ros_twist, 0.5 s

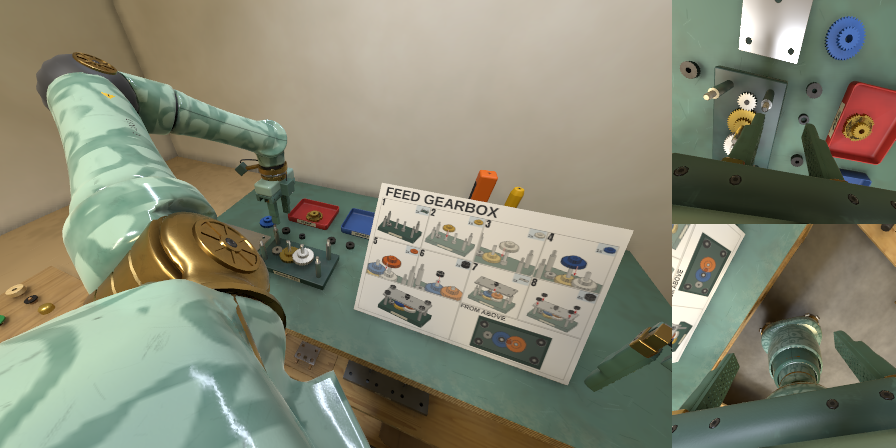R 411 -26 249, 0 0 -100, 0 -100 0, 110. L 255 635 116, 0 0 -100, 77 64 0, 44. Base. Head 62 39. Camera 131 76 524, 37 69 -63, 88 -47 0

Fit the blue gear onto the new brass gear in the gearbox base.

right_twist: {linear: {x: 0.000, y: 0.000, z: 0.000}, angular: {x: 0.00, y: 0.00, z: 0.00}}
right_gripper: {position: 0.110}
left_twist: {linear: {x: -0.029, y: 0.193, z: -0.083}, angular: {x: 0.00, y: 0.00, z: 0.00}}
left_gripper: {position: 0.044}
cmd_vel: {linear: {x: 0.000, y: 0.000}, angular: {z: 0.000}}
head: {pan: 0.00, tilt: 0.00}
